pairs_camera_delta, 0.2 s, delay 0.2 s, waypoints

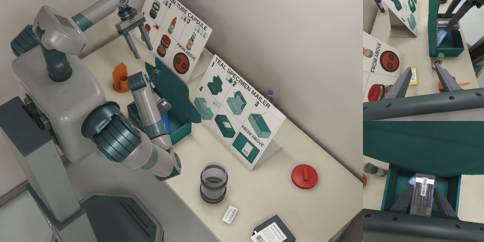R -97 -59 2188, 27 34 90, 65 63 -43, 57. L -169 -310 2285, 38 83 41, -69 54 -47, 68. Base. Camera 2697, -1 -55 -83

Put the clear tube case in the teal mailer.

R: position x=+2 y=-2 z=+2 rotation rx=+0.4 ry=+0.4 rz=+0.2 grip=-10 | L: position x=+35 y=+7 z=+92 rotation rx=+2.0 ry=+3.7 rz=-2.9 | base forward=+0 left=+1 turn_left=+0.0
